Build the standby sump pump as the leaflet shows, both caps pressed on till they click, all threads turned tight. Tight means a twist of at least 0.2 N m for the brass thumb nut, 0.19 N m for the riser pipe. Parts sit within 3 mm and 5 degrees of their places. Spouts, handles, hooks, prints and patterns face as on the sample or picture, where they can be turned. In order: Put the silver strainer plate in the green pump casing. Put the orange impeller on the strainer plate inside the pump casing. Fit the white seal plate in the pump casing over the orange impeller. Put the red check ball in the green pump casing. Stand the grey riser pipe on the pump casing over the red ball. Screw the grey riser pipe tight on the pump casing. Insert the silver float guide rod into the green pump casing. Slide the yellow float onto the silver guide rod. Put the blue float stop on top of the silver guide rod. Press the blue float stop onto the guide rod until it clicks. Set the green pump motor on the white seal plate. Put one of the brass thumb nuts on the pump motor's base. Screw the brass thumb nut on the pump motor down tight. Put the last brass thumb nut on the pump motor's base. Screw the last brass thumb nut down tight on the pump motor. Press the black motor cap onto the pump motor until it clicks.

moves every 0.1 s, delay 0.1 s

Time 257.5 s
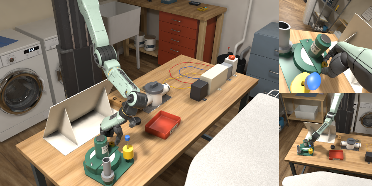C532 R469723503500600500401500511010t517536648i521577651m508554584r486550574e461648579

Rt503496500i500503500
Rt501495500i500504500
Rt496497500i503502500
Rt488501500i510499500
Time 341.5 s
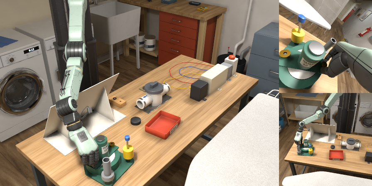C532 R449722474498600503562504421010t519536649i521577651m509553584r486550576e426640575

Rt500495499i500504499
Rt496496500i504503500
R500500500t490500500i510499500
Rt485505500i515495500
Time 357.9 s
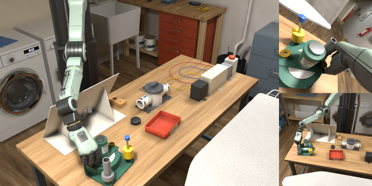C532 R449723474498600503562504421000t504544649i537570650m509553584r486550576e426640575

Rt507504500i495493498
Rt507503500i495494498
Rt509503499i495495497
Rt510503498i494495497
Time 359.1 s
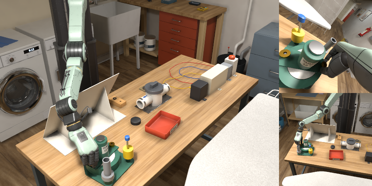C532 R449723474498600503562504421014t519533649i520579651m509553584r486550576e426640575

Rt494498500i507501500
Rt487503500i512497500
Rt483507500i515493500
Rt487509499i511491499
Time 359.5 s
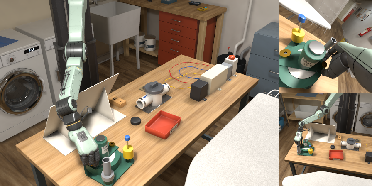C532 R449723474498600503562504421012t507534649i532577651m509553584r486550576e426640575

Rt496509500i505492499
Rt504510499i498491498
R500500500t508510500i495490498
Rt508505500i495493498
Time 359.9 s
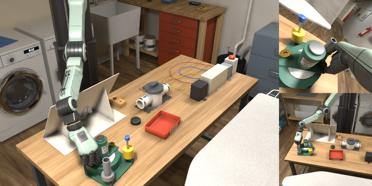C532 R449723474498600503562504421000t504544648i536570650m509553584r486550576e426640575

Ri495494498
Rt508503499i495494498
Rt509503499i494495498
Rt510504498i493495497
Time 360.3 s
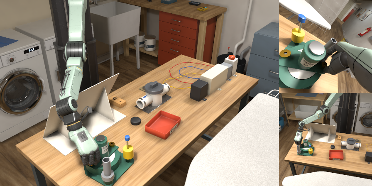C532 R449723474498600503562504421002t508541649i533572651m509553584r486550576e426640575

Rt511504498i493494497
Rt510505498i493493497
Rt510506498i494492498
Rt508507498i495492498
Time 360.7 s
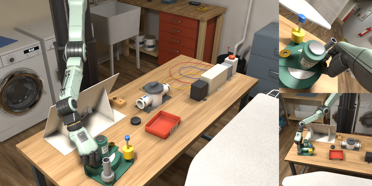C532 R449723474498600503562504421008t517537649i523576651m509553584r486550576e426640575

Rt504499500i497500500
Rt502496500i499503500
Rt500495500i500504500
Rt496496500i504503500
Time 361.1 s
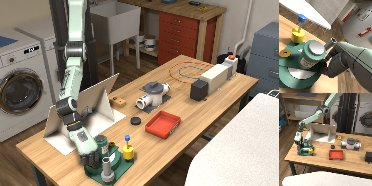C532 R449723474498600503562504421013t520534649i521579651m509553584r486550576e426640575

Rt490500500i510499500
Rt484505500i514495500
Rt485509499i514492499
Rt492509499i508492499
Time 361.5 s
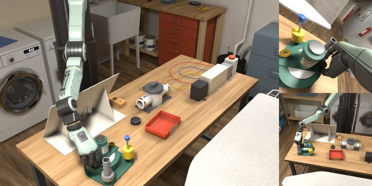C532 R449723474498600503562504421007t503538648i537574651m509553584r486550576e426640575

Rt500509500i500491499
Rt506509500i495490498
Rt508509500i494491498
Rt507504500i495494498
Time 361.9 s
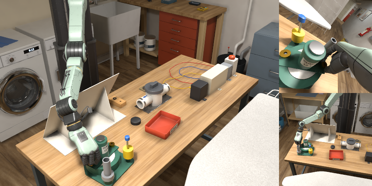C532 R449723474498600503562504421000t505544649i536569650m509553584r486550576e426640575

Rt507503499
Rt509503499i495495498
Rt510503499i494495498
Rt511503498i492495497
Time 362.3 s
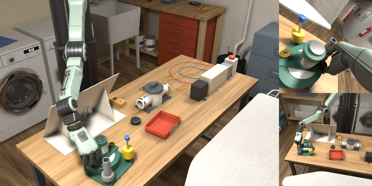C532 R449723474498600503562504421002t508541649i532572651m509553584r486550576e426640575

Rt511504498i492494497
Rt511506498i493493497
Rt510507498i495492497
Ri497491498
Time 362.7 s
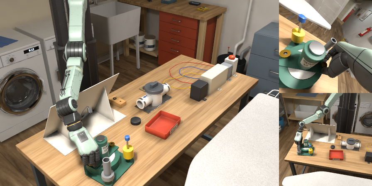C532 R449723474498600503562504421009t517536649i522577651m509553584r486550576e426640575

Rt503498500i498501500
Rt501495500i499504500
Rt499496500i502503500
Rt493498500i508501500
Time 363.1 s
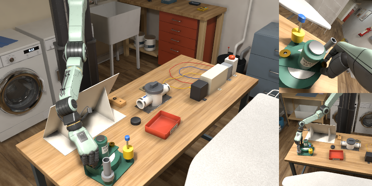C532 R449723474498600503562504421015t519532649i522580651m509553584r486550576e426640575

Rt486503500i513496500
Rt484508500i515492500
Rt489509499i511491499
Rt497509499i503492499
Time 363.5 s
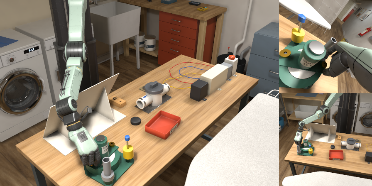C532 R449723474498600503562504421006t503538649i537573651m509553584r486550576e426640575

Rt505510499i497491498
Rt508510500i494490498
Rt508505500i495493498
Ri495494498
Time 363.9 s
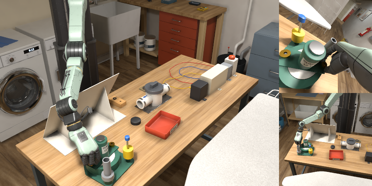C532 R449723474498600503562504421000t505543649i536570651m509553584r486550576e426640575

Rt508504499i494494497
Rt510503499i494494497
Rt511503498i493494497
Rt512504498i493493497
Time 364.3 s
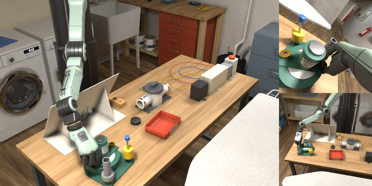C532 R449723474498600503562504421005t509540649i531574651m509553584r486550576e426640575

Rt511506498i493493497
Rt510507498i494492497
Ri496491498
Rt503498500i497500500
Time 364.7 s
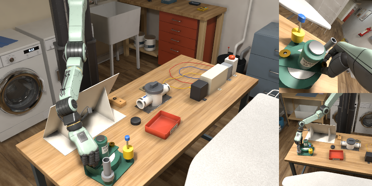C532 R449723474498600503562504421009t519537649i522577651m509553584r486550576e426640575

Rt501495500i499503500
Rt500495500i500504500
Rt495497500i505502500
Rt488501500i511498500
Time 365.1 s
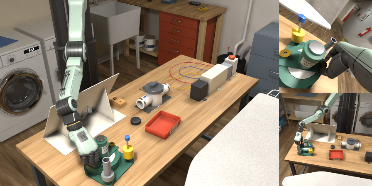C532 R449723474498600503562504421015t519532649i522580651m509553584r486550576e426640575

Rt484506500i515494500
Rt486508500i513492500
Rt494509500i506492499
Rt502510499i499491498
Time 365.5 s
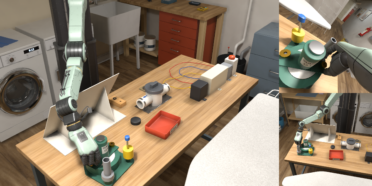C532 R449723474498600503562504421002t502541649i538571650m509553584r486550576e426640575

Rt507510499i494490498
Rt508506500
R500500500t507503500i495494498
Rt508503500
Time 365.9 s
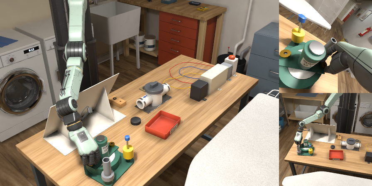C532 R449723474498600503562504421000t505543649i535569651m509553584r486550576e426640575

Rt509503499i495495498
Rt510503499i494495498
Rt511503498i492495497
Rt511504498i492495497
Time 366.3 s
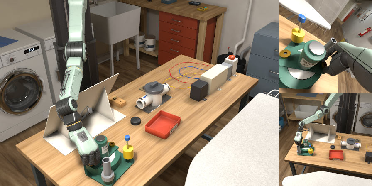C532 R449723474498600503562504421006t511539649i528574651m509553584r486550576e426640575

Rt511506498i493493497
Rt510507498i495492498
R499500500500500500500t506498500i496501500
Rt505496500i498503500
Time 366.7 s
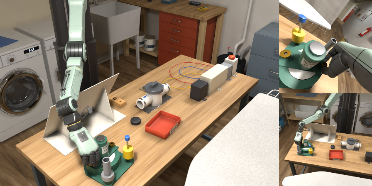C532 R449723474498600503562504422009t516536648i522576651m509553584r486550576e426640575

R498500500t504495500i499505500
Rt499497500i502503500
Rt491499500i508500500
Rt485504500i514495500
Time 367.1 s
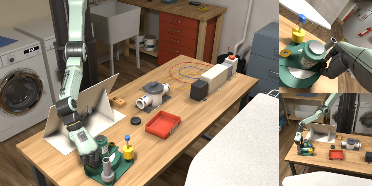C532 R449723474498600503562504422015t514532649i526580651m509553584r486550576e426640575

Rt484508500i515492500
Rt490509500i509492500
Rt499510500i501492499
Rt506510499i496490498
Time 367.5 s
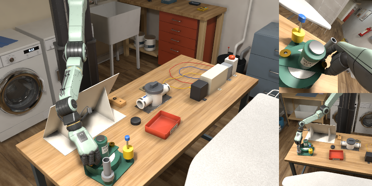C532 R449723474498600503562504421002t501541649i538571651m509553584r486550576e426640575

Rt508510499i494490497
Rt508504500i495493498
Rt508503500i495494498
Rt509503500i495495498
Rt511502499i494495497
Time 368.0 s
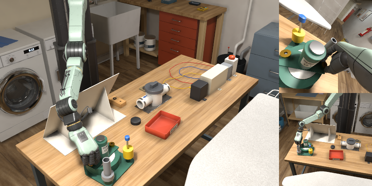C532 R449723474498600503562504422000t504544648i534570651m509553584r486550576e426640575

Rt513502499i493495497
Rt514503499i492495498
Rt515504499i492494498
Rt516505499
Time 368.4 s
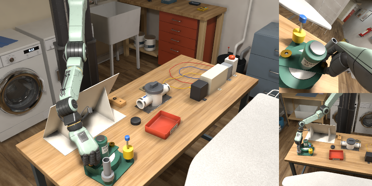C532 R450723475498600504563504422007t511538648i526574651m509553584r486550576e426640575

Ri496493498
Rt505505498i497495498
R494500495t502499499i497501499
Rt500494500i498506500
